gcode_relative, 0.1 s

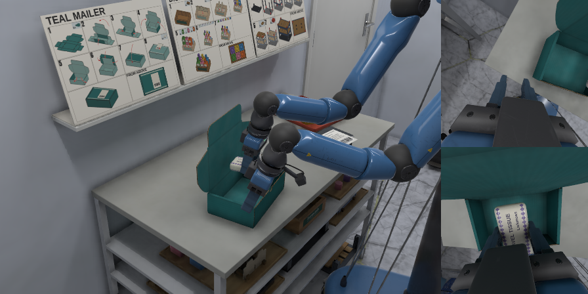R 601 -58 136, 17 -11 -98, -53 -85 1, 57. L 640 165 156, 32 -16 -94, -45 -89 0, 34. Base. Camera 833 1093 840, -11 -87 -48, -99 12 0

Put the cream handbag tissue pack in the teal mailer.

T1 G91 G1 X9.8 Y10.3 Z-16.0 A-0.2 B-0.1 C-1.1 S46.9
